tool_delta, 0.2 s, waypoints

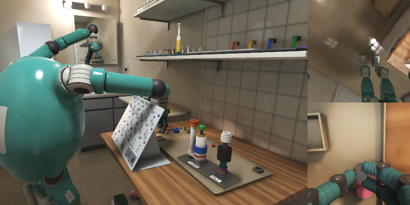R 63 427 1190, 1 100 -1, -43 1 90, 6, tips 0 -12 145, 12 12 147, -12 11 146. L -426 22 1425, 0 100 0, 86 0 -51, 126, tips 0 75 145, 12 -74 147, -12 -74 147. Base. Camera 463, 0 21 98, 100 -1 0

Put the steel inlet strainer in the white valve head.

R500493487500500500494t500506498i500495498m500496498 L500500500 B500500500
